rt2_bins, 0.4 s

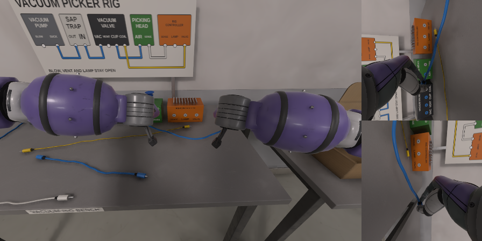R 634 -197 110, 34 -69 -64, 91 41 4, 2, tips 14 35 124, 16 60 125, 6 45 63, -11 43 56. L 654 157 110, 43 64 -64, -85 53 -5, 2, tips 14 -35 124, 16 -60 125, 7 -45 63, -10 -43 56. Base. Head 0 31. Camera 216 0 377, 86 0 -52, 0 -100 0

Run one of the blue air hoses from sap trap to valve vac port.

0 128 128 128 128 128 128 255 128 128 128 128 128 128 128 128 128 128 128 128 128 128 128 128 128 128 255 127 129 128 128 128 128 128 128 128 128 128 128 132 161 129 128 128
